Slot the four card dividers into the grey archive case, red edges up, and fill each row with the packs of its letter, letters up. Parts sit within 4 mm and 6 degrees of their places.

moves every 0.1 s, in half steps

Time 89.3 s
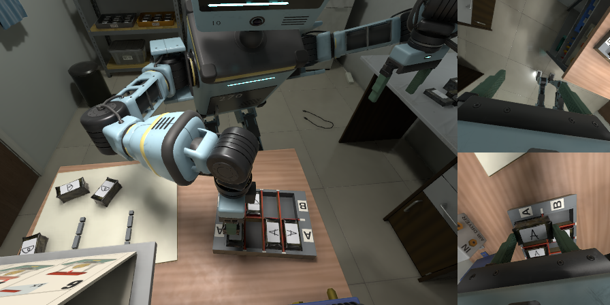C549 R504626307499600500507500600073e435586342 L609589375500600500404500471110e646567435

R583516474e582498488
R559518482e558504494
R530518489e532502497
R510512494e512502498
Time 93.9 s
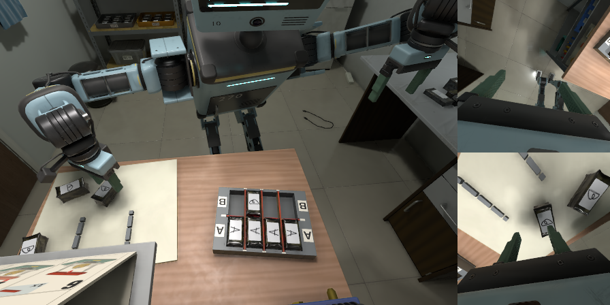C549 R416632334500600501407499538055e373597394 L609589375500600500404500471110e646567435

R462510513500490500500
R482508505
hold
hold
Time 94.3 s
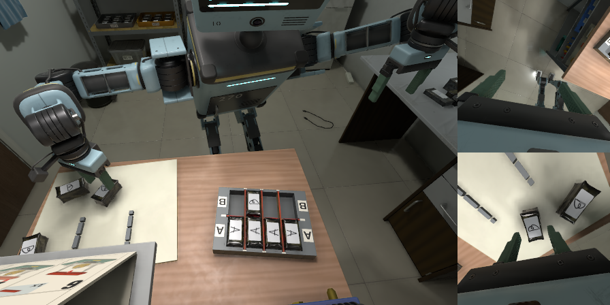C549 R411633335500600501406500534055e372597399 L609589375500600500404500471110e646567435

hold
hold
hold
R502500500
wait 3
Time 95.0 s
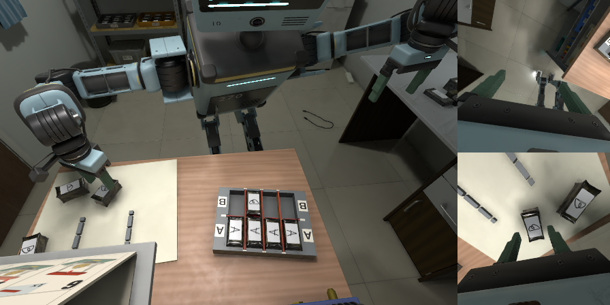C549 R411633335500600501406499534055e372597398 L609589375500600500404500471110e646567435

R500508498
R500516496
R498524496498500502500
R498526498
